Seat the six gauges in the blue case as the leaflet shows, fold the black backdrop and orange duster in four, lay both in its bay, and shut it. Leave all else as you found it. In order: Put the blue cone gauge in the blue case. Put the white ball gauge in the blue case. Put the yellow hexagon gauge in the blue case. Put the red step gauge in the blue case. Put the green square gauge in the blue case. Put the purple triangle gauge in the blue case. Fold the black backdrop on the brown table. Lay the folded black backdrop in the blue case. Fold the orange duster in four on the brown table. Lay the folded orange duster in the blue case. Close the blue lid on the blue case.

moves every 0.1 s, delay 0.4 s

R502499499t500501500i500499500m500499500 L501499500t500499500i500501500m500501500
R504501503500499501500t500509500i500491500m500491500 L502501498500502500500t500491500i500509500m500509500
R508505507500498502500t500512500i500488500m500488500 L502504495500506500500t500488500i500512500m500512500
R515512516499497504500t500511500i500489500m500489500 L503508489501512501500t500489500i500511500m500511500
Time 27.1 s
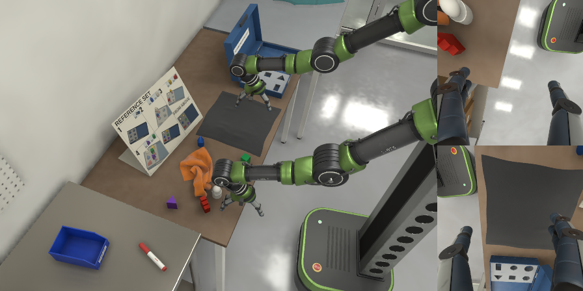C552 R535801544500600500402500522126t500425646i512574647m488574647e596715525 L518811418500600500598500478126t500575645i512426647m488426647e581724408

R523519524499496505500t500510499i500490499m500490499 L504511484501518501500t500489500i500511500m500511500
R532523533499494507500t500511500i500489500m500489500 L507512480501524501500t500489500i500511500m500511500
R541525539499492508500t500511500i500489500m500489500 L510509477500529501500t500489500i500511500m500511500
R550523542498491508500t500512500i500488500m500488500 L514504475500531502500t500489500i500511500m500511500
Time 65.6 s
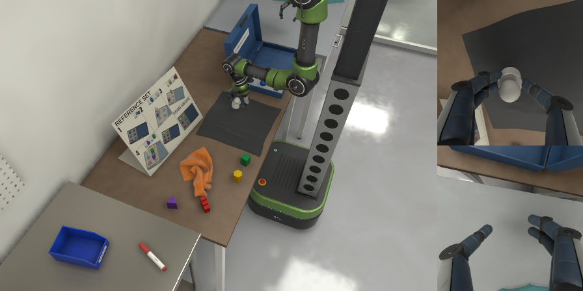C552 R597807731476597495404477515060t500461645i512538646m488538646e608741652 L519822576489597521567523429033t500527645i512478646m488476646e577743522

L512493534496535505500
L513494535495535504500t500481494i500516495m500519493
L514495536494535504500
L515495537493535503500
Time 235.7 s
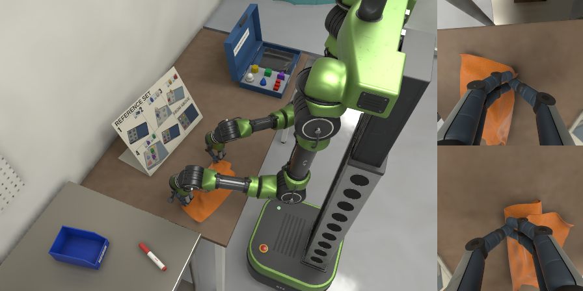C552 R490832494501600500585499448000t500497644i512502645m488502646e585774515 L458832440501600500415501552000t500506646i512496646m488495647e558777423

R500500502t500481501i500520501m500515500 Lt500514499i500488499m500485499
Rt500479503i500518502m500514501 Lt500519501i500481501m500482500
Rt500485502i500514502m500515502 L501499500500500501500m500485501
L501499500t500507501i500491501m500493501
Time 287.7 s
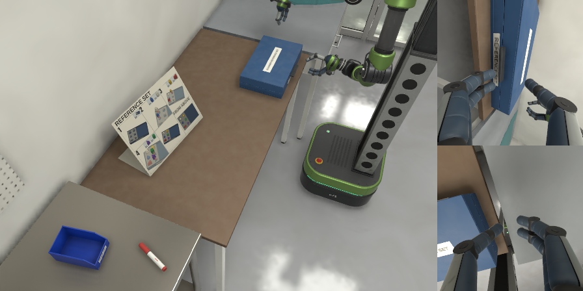C552 R585805720503600509552491585023t500479646i512519647m488519646e668745690 L617811632416542535461409516050t500534645i512467647m488467646e658751543

L502492499
hold
hold
hold
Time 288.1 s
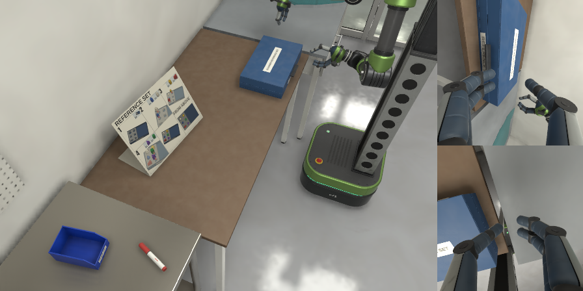C552 R585805720503600509552491585023t500479646i512519647m488519646e668745690 L619799631416542535461409516050t500534645i512467647m488467646e655749537

hold
hold
L501500501
hold
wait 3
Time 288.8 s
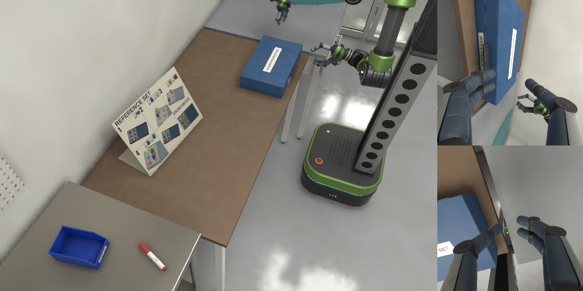C552 R585805720503600509552491585023t500479646i512519647m488519646e669745690 L619799632416542535462409516050t500534645i512467647m488467646e655748537

hold
hold
hold
hold
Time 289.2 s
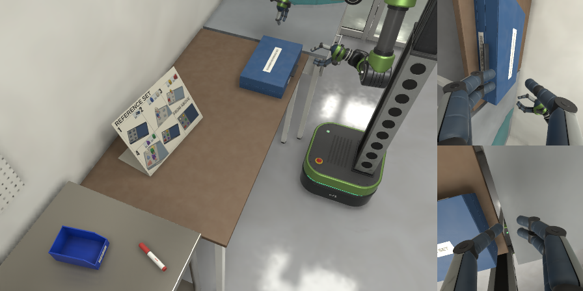C552 R585805720503600509552491585023t500479646i512519647m488519646e669745690 L619799632416542535462409516050t500534645i512467647m488467646e655749537

hold
hold
hold
hold
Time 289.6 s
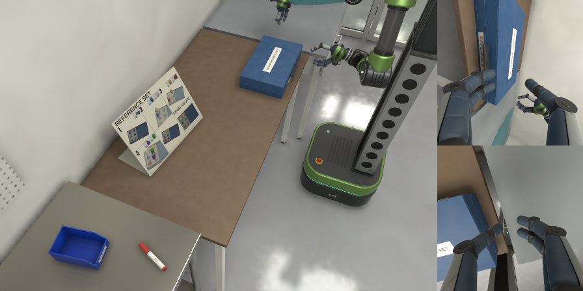C552 R585805720503600509552491585023t500479646i512519647m488519646e669745690 L619799632416542535462409516050t500534645i512467647m488467646e655749537

done
